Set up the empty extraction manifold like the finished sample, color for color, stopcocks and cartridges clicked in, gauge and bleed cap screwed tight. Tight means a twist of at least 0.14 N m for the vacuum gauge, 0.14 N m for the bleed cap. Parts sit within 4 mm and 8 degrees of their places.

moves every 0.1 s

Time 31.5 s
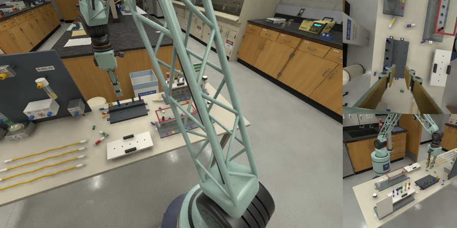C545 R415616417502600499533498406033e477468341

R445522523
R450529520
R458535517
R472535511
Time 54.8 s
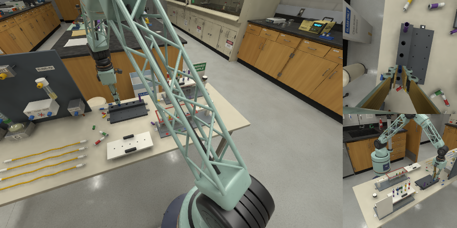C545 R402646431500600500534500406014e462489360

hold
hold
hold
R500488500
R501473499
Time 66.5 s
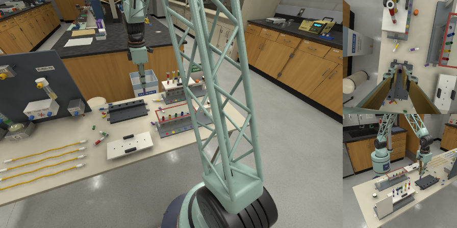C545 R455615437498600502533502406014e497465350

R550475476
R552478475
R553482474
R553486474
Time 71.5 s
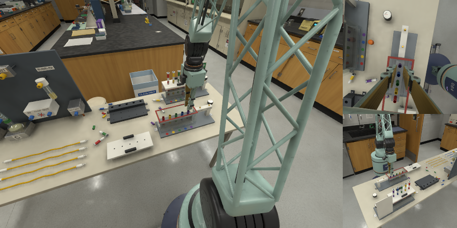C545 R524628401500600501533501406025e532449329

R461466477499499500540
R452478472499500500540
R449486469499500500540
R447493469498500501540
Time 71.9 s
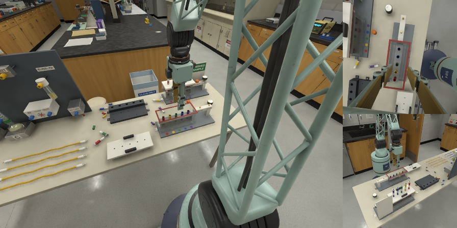C545 R505616389502600502534501406064e526444312

R447497468498499502540
R448501467498499503540
R448504467498500503529
R447507468
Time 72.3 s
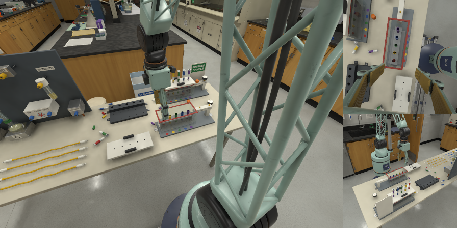C545 R483616375503600503534501406121e518443305

R447509468
R448513468
R449517469497499504500
R451522469
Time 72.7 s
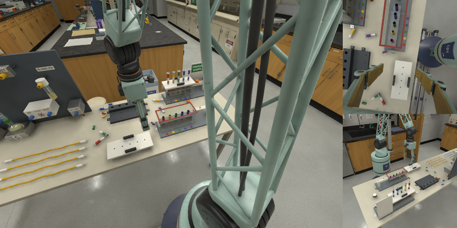C545 R460621362503600502534501406122e507445305

R453526471
R458533474
R466538479
R480536486
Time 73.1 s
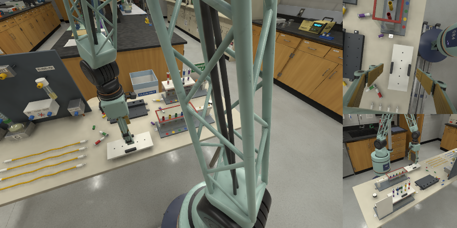C545 R443635351503600502535501406122e489451309

R491531493
R498523498
R499516500
R501508499
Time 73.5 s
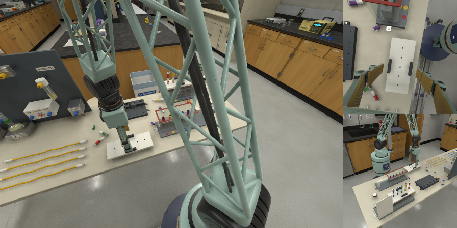C545 R440645350501600500535500406122e481455316

hold
hold
hold
hold
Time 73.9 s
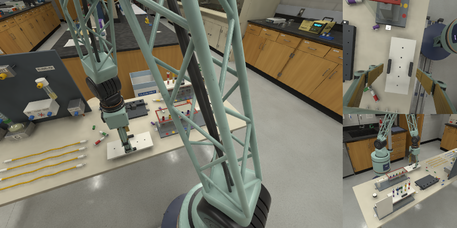C545 R440646349500600500535500406122e481456316

R500504500500500500496
R500508500
R500512500
R501514499
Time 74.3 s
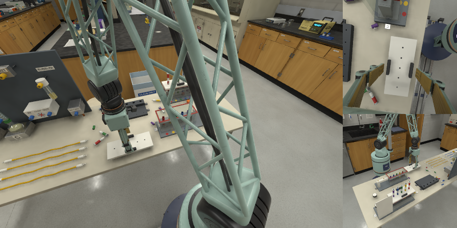C545 R441650349500600500535500406118e478457318

R501513500
R500509500
R500505500
hold
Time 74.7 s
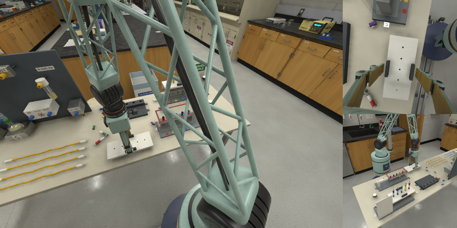C545 R441654349500600500535500406118e475460321

hold
R500500500500500500470
R500500500
hold
hold
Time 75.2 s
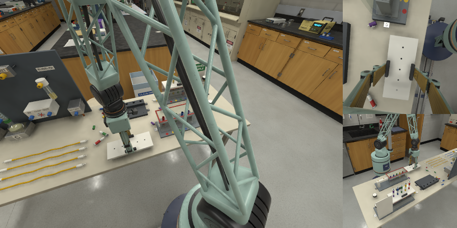C545 R441654349500600500535500406101e475460321

hold
hold
hold
hold
R500488500
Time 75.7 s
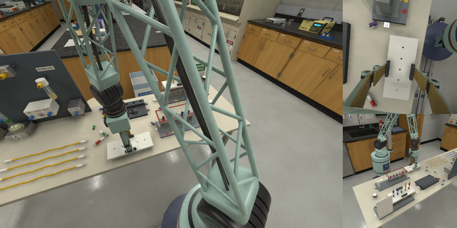C545 R441653349500600500535500406101e475460321

R500475500
R504459502
R508450506
R516445511
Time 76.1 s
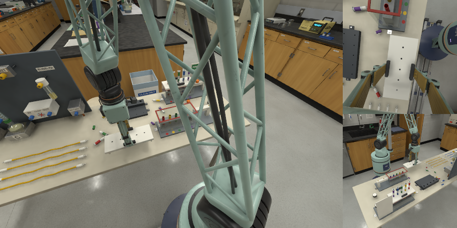C545 R443635351500600500535500406101e488451312

R522448516
R529452520
R535456524
R539461527
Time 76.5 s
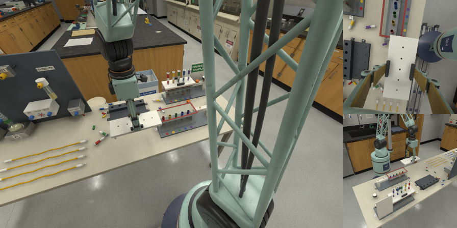C545 R456614360498600499535500406101e508443302

R541465529
R543470530
R546475531
R548481532
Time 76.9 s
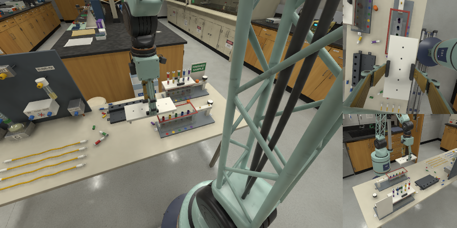C545 R475602373497600499535500406101e521441297

R549486534
R550494534
R549503534
R545517531502501496500
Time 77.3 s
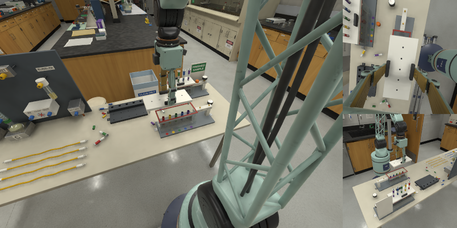C545 R494600386497600499535500406101e527441301

R539530527
R527535518
R515533509
R506525503502500498500
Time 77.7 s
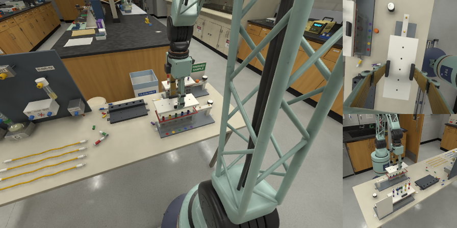C545 R506616395500600499534499406101e527445316

R502518501
R500512500
R500508500
hold
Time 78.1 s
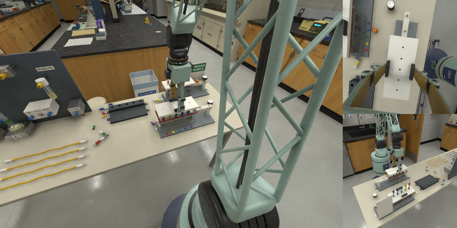C545 R507621395500600500534500406101e525446320

R500500500
hold
hold
R500501500
R500502500
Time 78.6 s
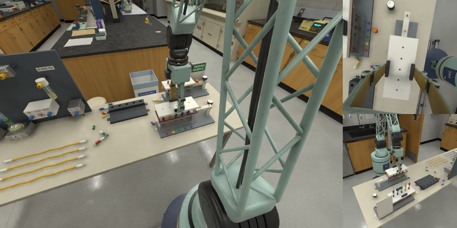C545 R506621395500600500534500406101e525446321

R501503500
R501504500
R500506500
R500508500
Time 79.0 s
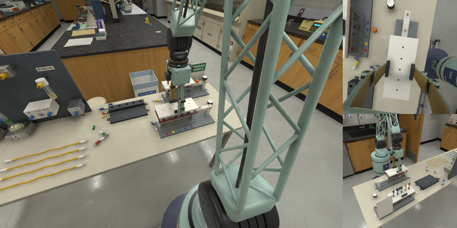C545 R507624395500600500534500406101e525447323

R500509500
R500509500
R500508500500500501500
R500507500
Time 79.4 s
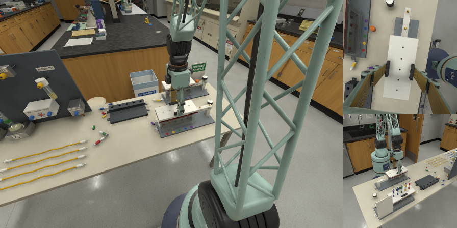C545 R507628395500600500534500406101e524449327

R500504500
R500502500
R500501500
hold
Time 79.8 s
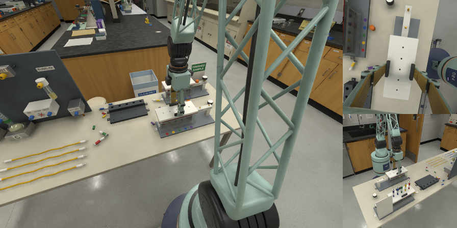C545 R507630395500600500534500406101e524449328

hold
R500499500
hold
hold
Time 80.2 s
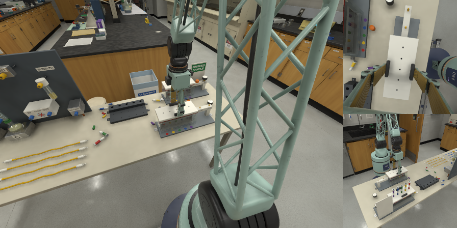C545 R507629395500600500534500406101e524449328

hold
hold
hold
R500500500500500500517
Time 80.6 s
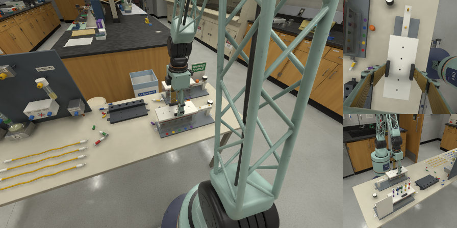C545 R507629395500600500534500406101e524449328

R500501500
hold
hold
hold
hold
